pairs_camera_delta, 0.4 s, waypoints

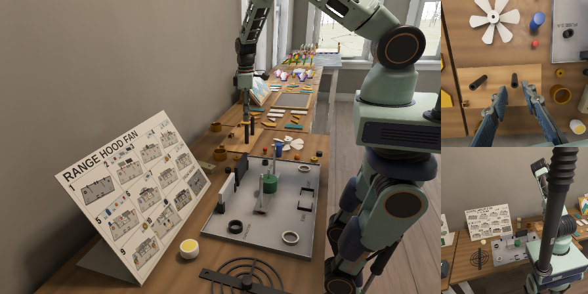R 112 -138 1173, 6 90 43, -15 43 -89, 34. Base. Camera 535, -5 -90 -44

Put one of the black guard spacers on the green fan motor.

position x=+2 y=+48 z=+23 rotation rx=+0.3 ry=-0.1 rz=+0.2 | base forward=+0 left=+0 turn_left=+0.0
